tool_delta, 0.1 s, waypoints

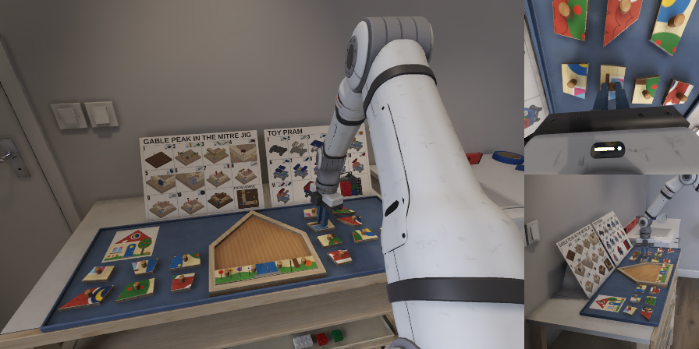R 195 512 644, 0 100 0, 41 0 -91, 12. Camera 548, 0 47 89, 100 1 0

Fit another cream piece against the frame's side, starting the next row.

R491496470500500500488
